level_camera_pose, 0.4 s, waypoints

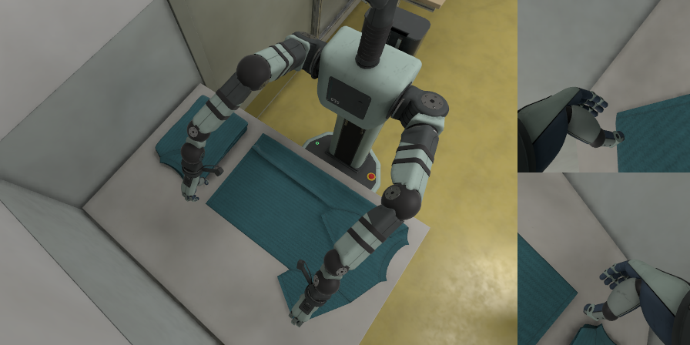R -313 985 327, 12 98 15, -60 19 -77, 49, tips 12 9 104, 18 70 105, 3 71 105, -11 71 102. L 13 1065 -47, -2 100 -2, 62 2 78, 49, tips 13 -8 104, 18 -70 105, 3 -70 105, -10 -71 102. Base. Camera 1154, -10 93 36, 99 11 0
R422746332512598515440519423049t500500500i500500500m500500500r500500500 L503766238498600498562502578049t500500500i500500500m500500500r500500500 B500500500

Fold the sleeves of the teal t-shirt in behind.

R425785335501600499438499421049 L504785237500600500562500578049i500499500
